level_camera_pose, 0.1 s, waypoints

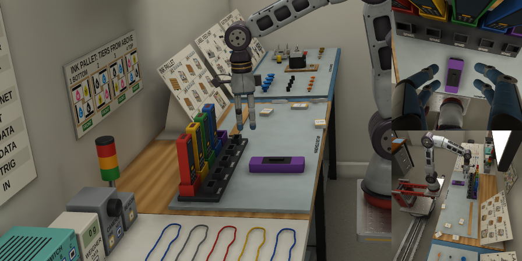R 90 541 1582, 0 100 -1, 5 1 100, 67, tips 18 -42 147, 18 42 147, -18 42 146, -18 -42 147. Base. Camera 1506, -4 33 94, 99 11 0
R523635646500600499505501600067t500500500i500500500m500500500r500500500 B500500500

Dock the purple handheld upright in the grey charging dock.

R524648646500600499525501597068t500501500i500501500m500501500
